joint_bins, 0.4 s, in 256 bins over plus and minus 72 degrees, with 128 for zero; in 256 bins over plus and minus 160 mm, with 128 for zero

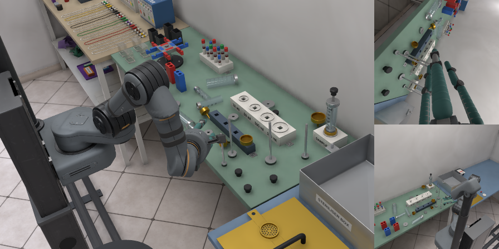R joints 43 31 40 129 28 87 15, 433 -175 181, 59 71 -39, -53 70 47, 47. Torso joints 745. Base. Camera -35 -1192 1069, 30 74 -60, 88 -46 -13

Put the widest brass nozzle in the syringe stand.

117 130 110 129 140 123 107 156 128 128 128 128
